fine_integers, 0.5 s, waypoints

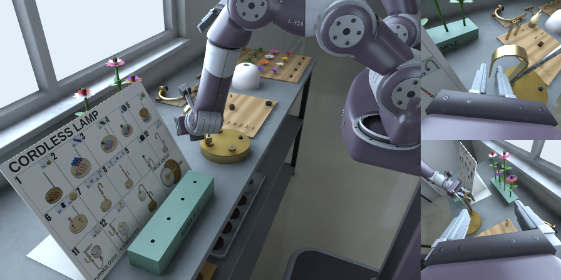R 606 -146 1122, 30 82 -49, 94 -34 -1, 94. L 559 133 920, 58 -60 -55, -72 -70 1, 20. Base. Camera 140 864 1421, 36 -76 -55, -90 -43 0
60567,-14562,112235,-18838,-13130,-11012,9397,55863,13264,92021,22849,-9637,12215,2030,0,0,0

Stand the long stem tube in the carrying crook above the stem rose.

61725,-12809,102840,-22326,-10093,-11864,5397,54126,18734,95308,23476,-8768,12548,2030,3,-5,-1
